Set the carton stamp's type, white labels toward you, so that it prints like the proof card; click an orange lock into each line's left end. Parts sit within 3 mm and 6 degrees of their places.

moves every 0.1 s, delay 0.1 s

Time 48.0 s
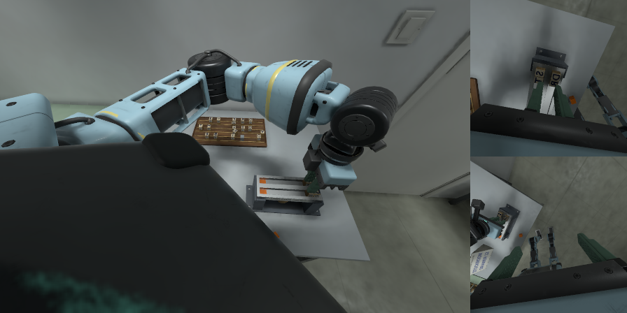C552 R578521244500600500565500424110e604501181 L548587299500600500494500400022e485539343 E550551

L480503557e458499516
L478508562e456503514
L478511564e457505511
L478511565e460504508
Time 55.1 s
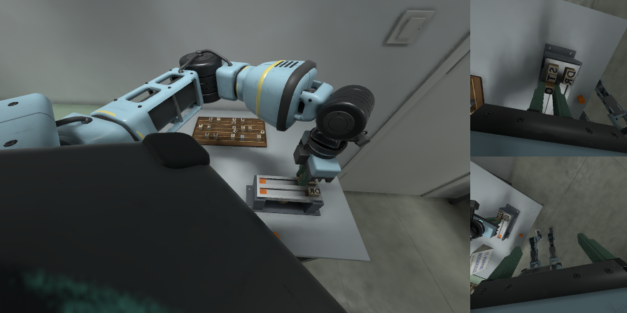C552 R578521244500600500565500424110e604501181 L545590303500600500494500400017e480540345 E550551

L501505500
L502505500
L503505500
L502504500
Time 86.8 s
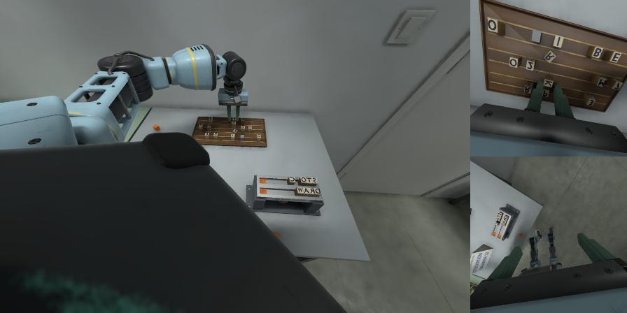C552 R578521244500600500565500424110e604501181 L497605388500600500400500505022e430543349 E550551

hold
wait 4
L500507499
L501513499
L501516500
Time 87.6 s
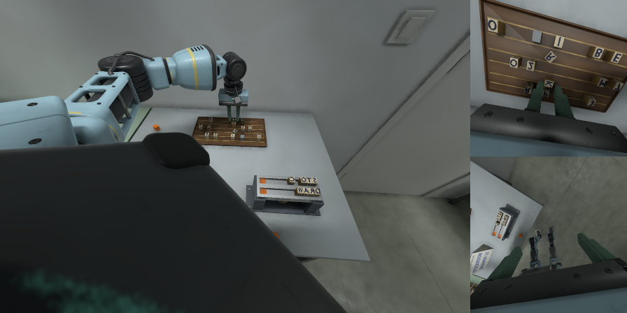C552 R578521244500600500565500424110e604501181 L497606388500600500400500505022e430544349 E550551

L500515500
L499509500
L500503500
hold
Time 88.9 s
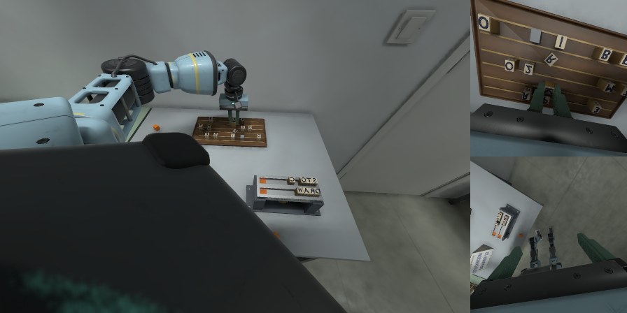C552 R578521244500600500565500424110e604501181 L498609388500600500400500505017e431545349 E550551

L506471486500495500500e497489500
L514474468499486500500e498489500
L520479454499477500500
L523483446500470500500
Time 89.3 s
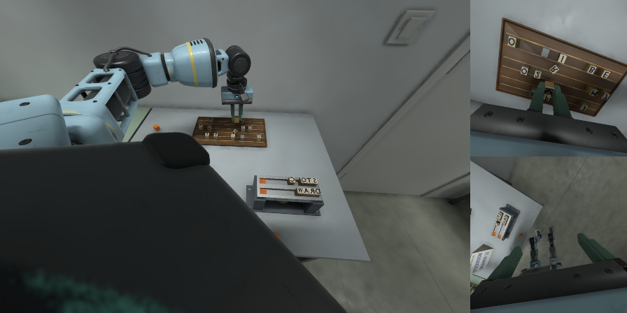C552 R578521244500600500565500424110e604501181 L502598379500600500400500491017e430541349 E550551

L525486442500466500500
L525488441499465500500
L525488441499465500500e522496504
L525488442499466500500e526494504
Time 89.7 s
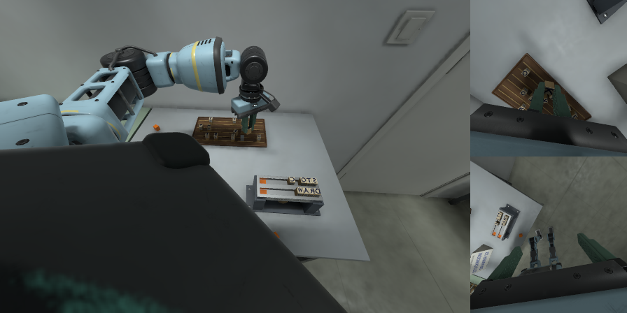C552 R578521244500600500565500424110e604501181 L512591354501600500417501445017e433541350 E550551

L524487442499466500500e531495503
L525487442499465500500e539496501
L525488443500465500500e542496500
L525489442500465500500e547495497
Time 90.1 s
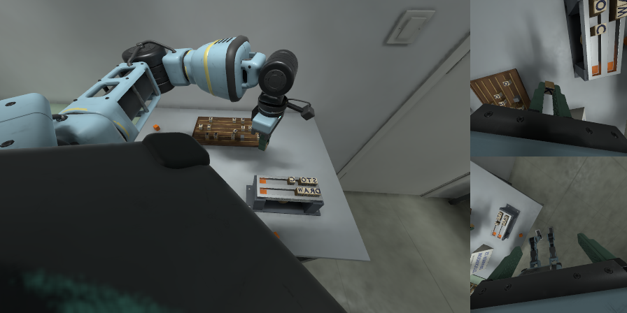C552 R578521244500600500565500424110e604501181 L523586329500600500454500411017e447538351 E550551

L524492445499469500500e547495494
L520499454499478500500e542498492
L514508467499488500500e530503493
L507513483500495500500
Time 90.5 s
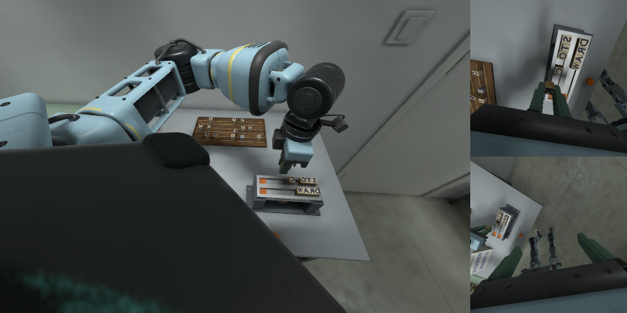C552 R578521244500600500565500424110e604501181 L532584307500600500491500400017e466537349 E550551

L503514494500498499500
L500511499
L500507501
hold
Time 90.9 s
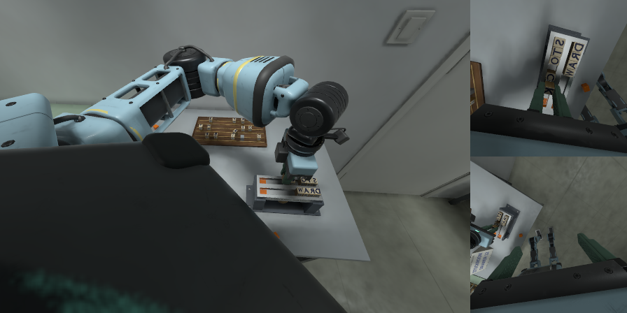C552 R578521244500600500565500424110e604501181 L534589304500600500494500400017e470539348 E550551

L500501500
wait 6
L500501501
L501502501
L501504500
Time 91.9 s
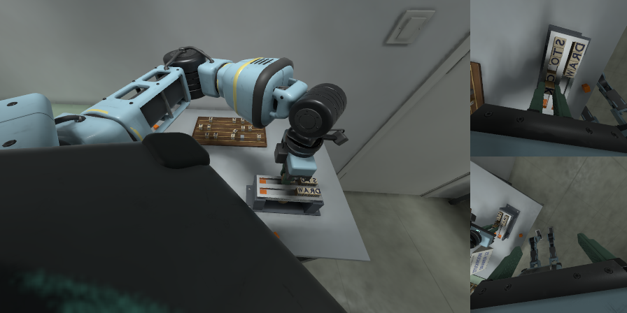C552 R578521244500600500565500424110e604501181 L534590304500600500494500400017e470540348 E550551

L500505500
L500505500
L500505500
L500505500
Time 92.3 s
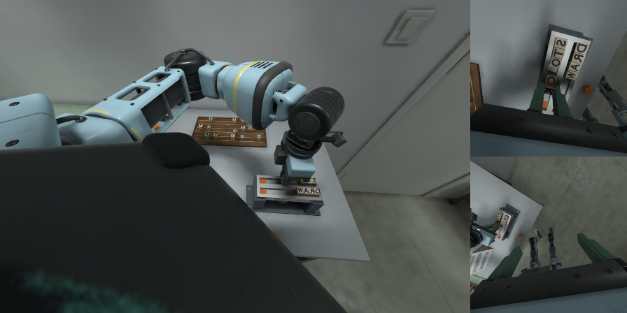C552 R578521244500600500565500424110e604501181 L534591304501600500494500400017e470541348 E550551

L500504500
L502502500
L504501500
L505500500
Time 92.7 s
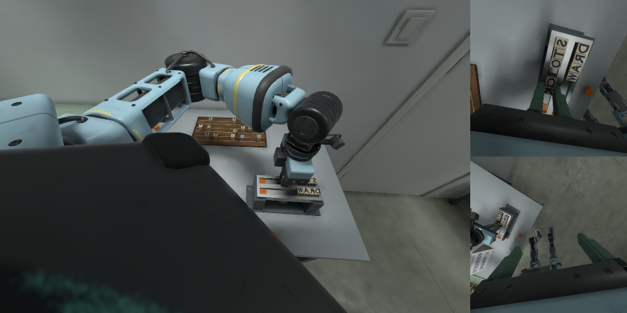C552 R578521244500600500565500424110e604501181 L534593304500600500494500400017e470542348 E550551

L505500499
L505500499
L504500500
L504500500
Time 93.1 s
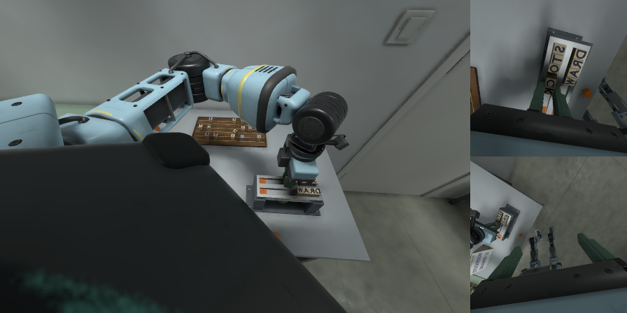C552 R578521244500600500565500424110e604501181 L537593304500600500494500400017e472542348 E550551

L505500500
L505500500
L504500500
hold
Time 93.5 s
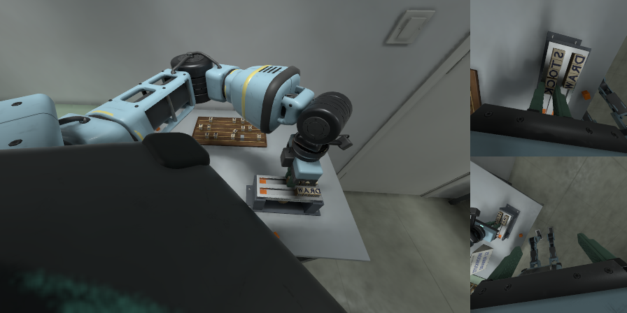C552 R578521244500600500565500424110e604501181 L538593304500600500494500400017e474542347 E550551

L501500500
hold
hold
L500500500500500500510
L500500500500500500505
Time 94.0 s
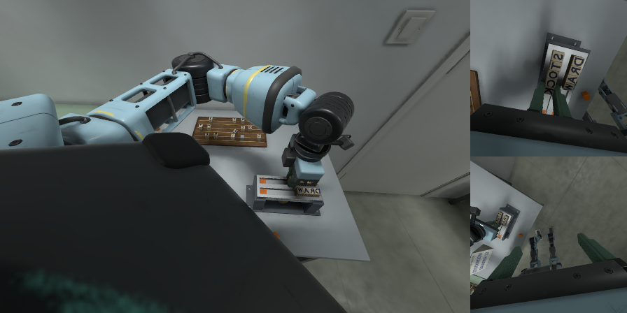C552 R578521244500600500565500424110e604501181 L539593304500600500494500400018e474542347 E550551

hold
hold
L500498500
L500493500
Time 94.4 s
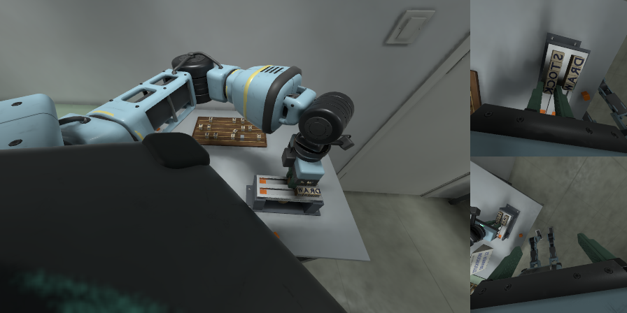C552 R578521244500600500565500424110e604501181 L539593304500600500494500400022e474542347 E550551

L499487501
L494483505
L486483513
L473490525e463492510
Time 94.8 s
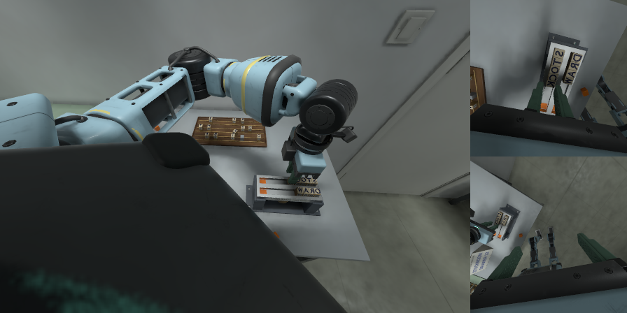C552 R578521244500600500565500424110e604501181 L537587306501600500494500400022e473540347 E550551

L461499534
L455506540
L452509542
L452510543
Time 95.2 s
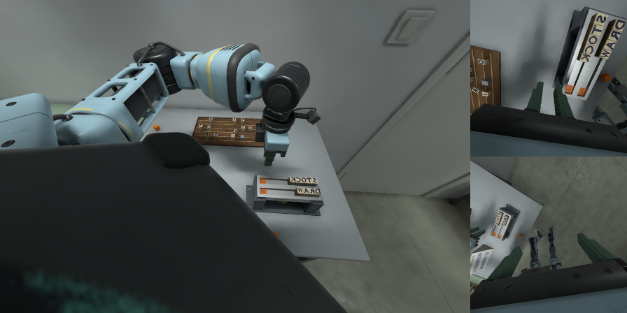C552 R578521244500600500565500424110e604501181 L521588321501600500494500400022e453539351 E550551

L453510543
L452510543
L452510543
L452510544
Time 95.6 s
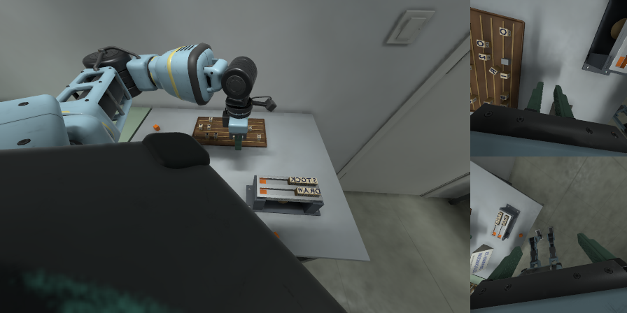C552 R578521244500600500565500424110e604501181 L500592340501600500494500400022e425540348 E550551

L453511544
L454511542
L457511539
L465512532
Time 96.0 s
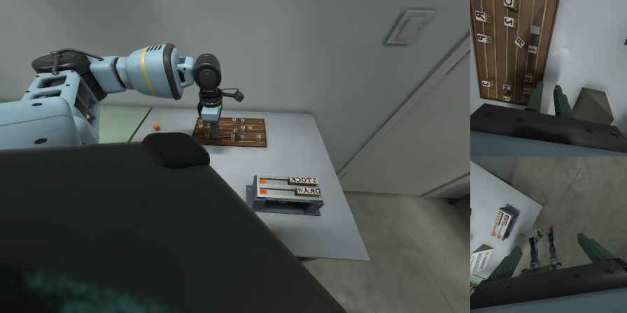C552 R578521244500600500565500424110e604501181 L479597358500600500494500400022e405539340 E550551

L475513524
L485514515
L491512508
L496509503500500500500
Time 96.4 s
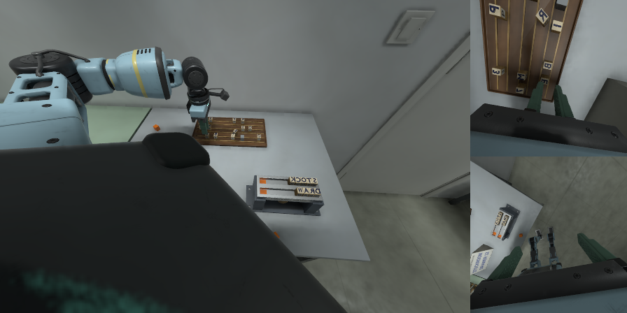C552 R578521244500600500565500424110e604501181 L469602367500600500494500400022e399538336 E550551

L499506501
hold
hold
hold
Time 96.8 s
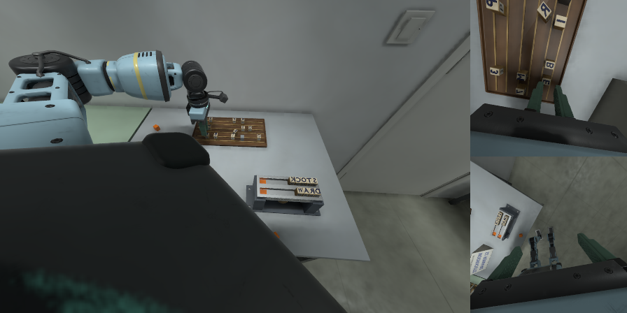C552 R578521244500600500565500424110e604501181 L468604368500600500494500400022e398538335 E550551

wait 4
L501507503500499500504
L502515506500498500500
L501518504
L500516502
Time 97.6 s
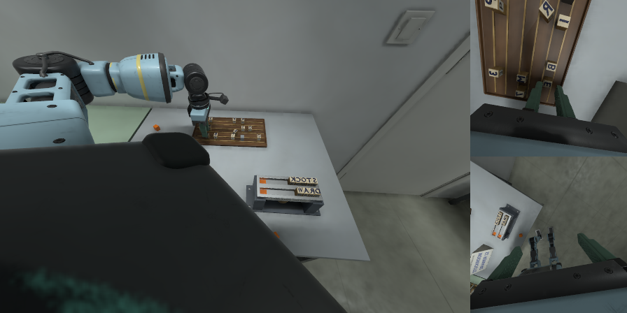C552 R578521244500600500565500424110e604501181 L469607369500600500495500400026e400539336 E550551

L500510500500500500500
hold
hold
hold
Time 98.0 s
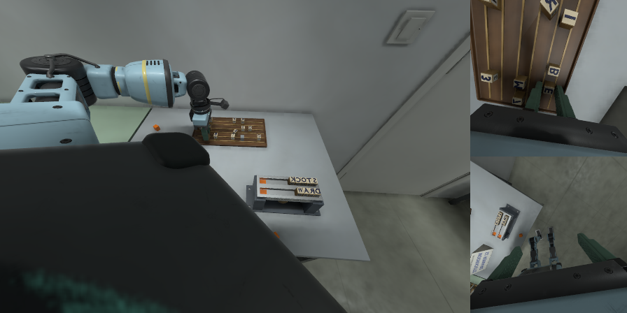C552 R578521244500600500565500424110e604501181 L469612369500600500495500400026e400540337 E550551

L500500500500500500474
hold
hold
hold
L500497500
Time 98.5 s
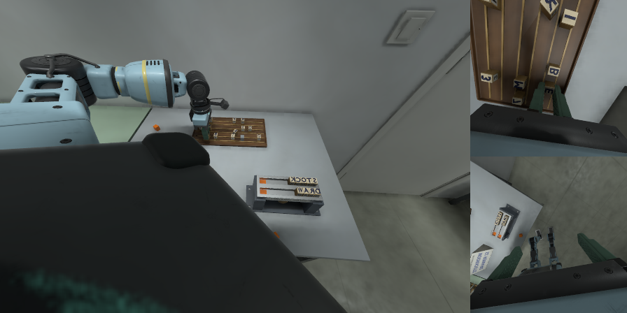C552 R578521244500600500565500424110e604501181 L469612369500600500495500400017e400540337 E550551

L500491500
L501482500
L502474498
L509471490
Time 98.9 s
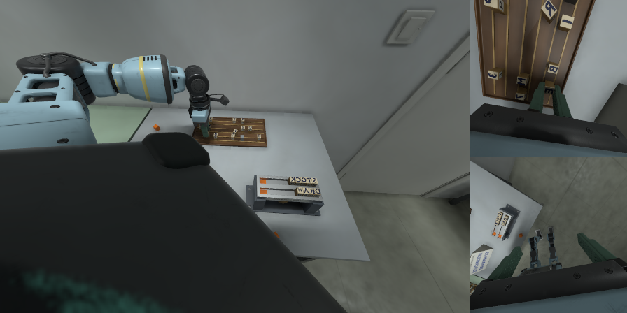C552 R578521244500600500565500424110e604501181 L469606369500600500495500400017e400539337 E550551

L520474478
L532478466
Re500500499 L539482458e524500515
L542485454
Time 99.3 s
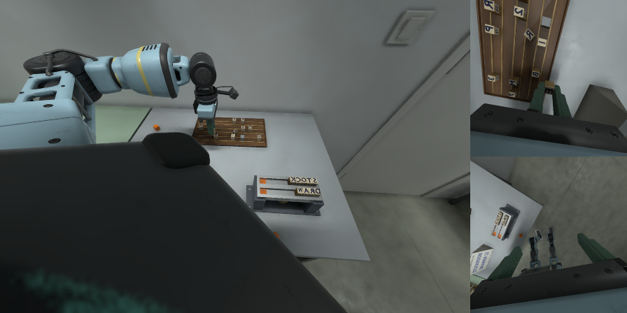C552 R578521244500600500565500424110e604501181 L479596358500600500496500400017e403539338 E550551

L543485453
L543487453
L544487453500501500500e552499518
L543488453e557496515
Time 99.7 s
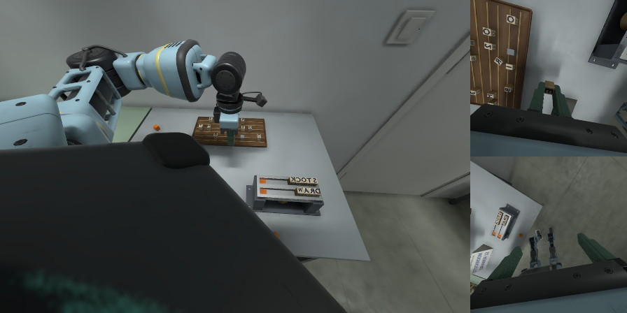C552 R578521244500600500565500424110e604501181 L498589338500600500495500400017e419539346 E550551

L543488453e561496511
L543488454e562497507
L544489454e567496501
L543492454e565493496
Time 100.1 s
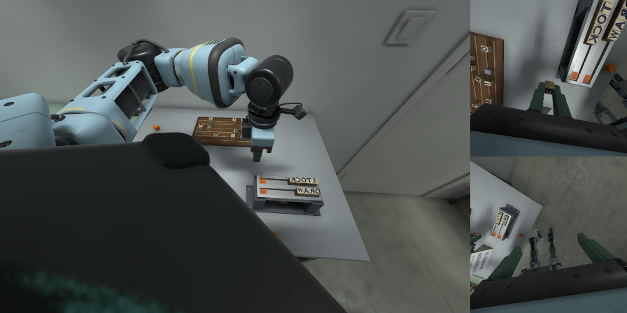C552 R578521244500600500565500424110e604501181 L517584317500600500494500400017e445537351 E550551

L542494455500501500500
L537500461
L528508470
L517514482499500499500
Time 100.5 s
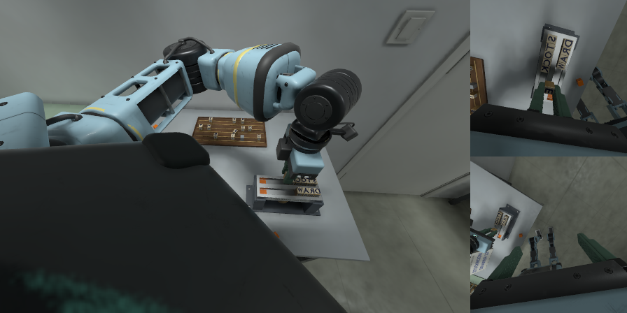C552 R578521244500600500565500424110e604501181 L534583299499600501494501400017e472536348 E550551

L507515493
L501513499
L499509500
L500505500
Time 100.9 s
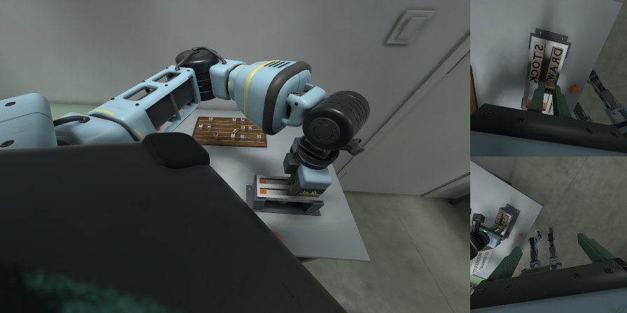C552 R578521244500600500565500424110e604501181 L537589296500600500494500400017e478539346 E550551

hold
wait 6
L500501500
L500502500
L500503500
